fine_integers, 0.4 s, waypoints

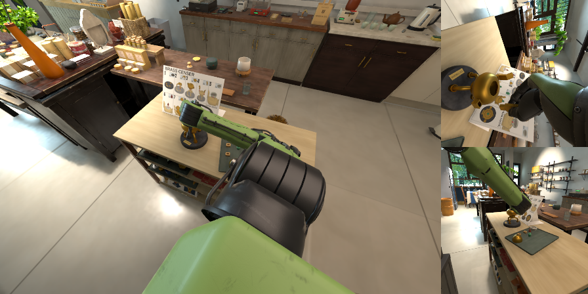R 475 -465 237, -1 -73 -69, 100 -3 2, 2, tips 15 39 124, 24 56 126, 7 57 125, -10 43 56. Base. Head -58 54. Camera 89 -63 714, 31 -50 -81, -85 -53 0
47481,-46526,23742,17731,17007,-7405,234,1470,3890,12449,2355,5593,12564,657,5654,12500,-997,4306,5604,0,0,0,-10117,9416

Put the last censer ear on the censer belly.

47561,-46389,19350,17735,16956,-7435,0,1859,6293,11388,2083,4272,12004,516,4572,12026,-996,4314,5607,-4,0,1,-10090,9416
